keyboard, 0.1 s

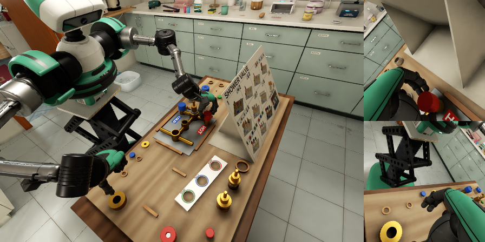R -244 462 257, 0 100 -1, -16 1 99, 66, tips 15 6 124, 24 87 126, 6 87 125, -10 40 66, -22 39 59. L 69 529 586, 0 100 0, -82 0 -57, 40, tips 15 -19 124, 23 -75 125, 6 -74 125, -10 -40 66, -21 -40 60. Base. Camera 604, -6 69 72, 100 8 0

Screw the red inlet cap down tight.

L> a1 e2 x8 thumb 0 -2 0 index 0 1 0 middle 0 2 0
